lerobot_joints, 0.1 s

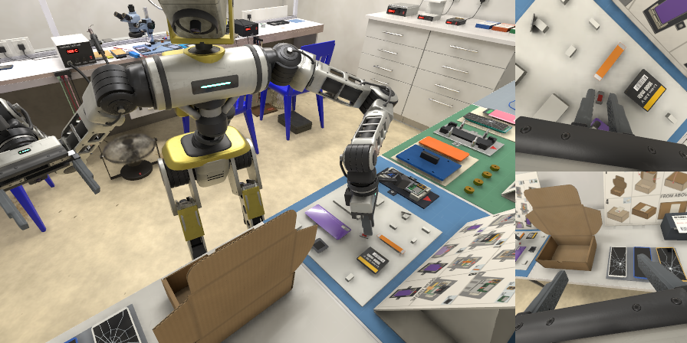R joints -30 34 73 143 -82 84 -21, 287 -357 250, 78 36 -52, 45 -89 5, 110. L joints 58 55 -72 112 -128 90 94, 444 275 43, 25 20 -95, 64 -77 1, 21. Torso joints 374. Base. Camera 766 -195 609, -71 33 -62, 42 91 0
{"right_j1.pos": -30.2, "right_j2.pos": 34.4, "right_j3.pos": 73.3, "right_j4.pos": 143.1, "right_j5.pos": -82.4, "right_j6.pos": 84.4, "right_j7.pos": -20.6, "right_grip.pos": 100, "left_j1.pos": 57.6, "left_j2.pos": 55.4, "left_j3.pos": -71.6, "left_j4.pos": 112.5, "left_j5.pos": -128.4, "left_j6.pos": 89.7, "left_j7.pos": 94.5, "left_grip.pos": 19, "t1.pos": 373.9, "forward.pos": 0.0, "left.pos": 0.0, "turn_left.pos": 0.0}

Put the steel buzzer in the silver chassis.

{"right_j1.pos": -30.2, "right_j2.pos": 34.4, "right_j3.pos": 73.3, "right_j4.pos": 143.1, "right_j5.pos": -82.4, "right_j6.pos": 84.4, "right_j7.pos": -20.5, "right_grip.pos": 100, "left_j1.pos": 56.8, "left_j2.pos": 55.1, "left_j3.pos": -72.0, "left_j4.pos": 111.7, "left_j5.pos": -129.3, "left_j6.pos": 88.7, "left_j7.pos": 94.4, "left_grip.pos": 19, "t1.pos": 373.9, "forward.pos": 0.0, "left.pos": 0.0, "turn_left.pos": 0.0}
